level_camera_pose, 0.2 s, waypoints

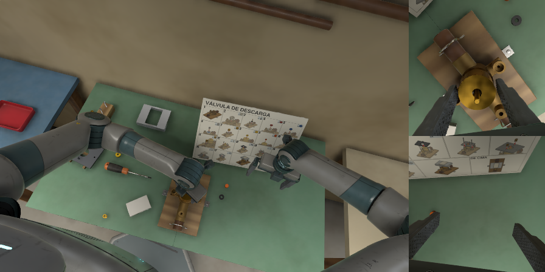R 327 888 268, 0 100 0, 93 0 -37, 128. L 25 939 219, 0 100 0, 73 0 -69, 67. Base. Camera 1037, 9 89 45, 100 -10 0
R582722317500600500593500463128 L506735305500600500573500431067 B500500500

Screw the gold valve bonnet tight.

L506735305500600500530500405031
